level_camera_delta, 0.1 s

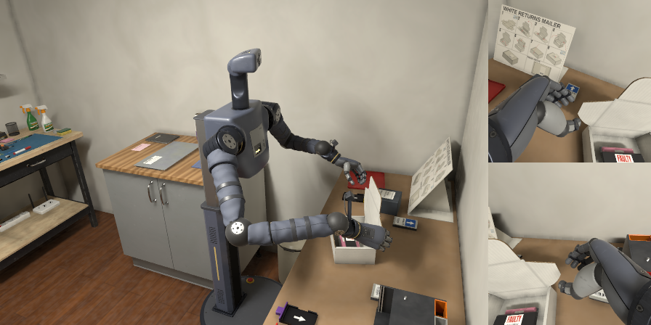R 408 784 1060, 32 67 67, 90 1 -44, 35, tips 15 22 125, 21 72 125, 4 72 126, -12 72 121, -28 75 109. L 460 782 1464, 16 68 -72, -98 0 -21, 35, tips 15 -22 125, 21 -72 126, 4 -72 126, -12 -73 122, -28 -75 109. Base. Camera 1789, -3 41 91, 100 7 0

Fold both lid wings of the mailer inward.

R510501501500502500501t500500500i500500500m500500500r500500500l500499500 L507501497499499501501t500500500i500500500m500499500r500500500l500500500 B500500500
